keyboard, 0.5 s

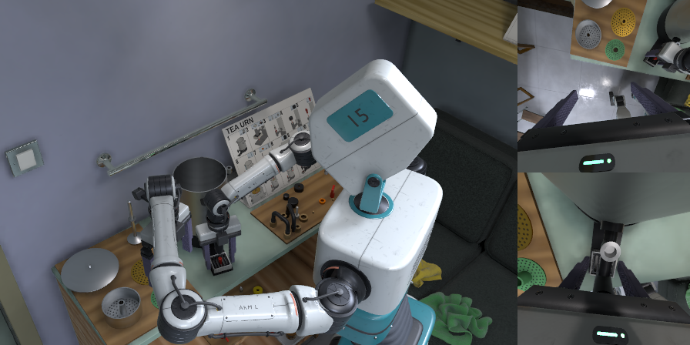R -103 1362 1152, 0 100 0, 93 0 37, 68. L -205 1093 912, 0 100 0, 51 0 86, 128. Base. Camera 1384, 1 65 76, 100 -1 0

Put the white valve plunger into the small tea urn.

R> r36
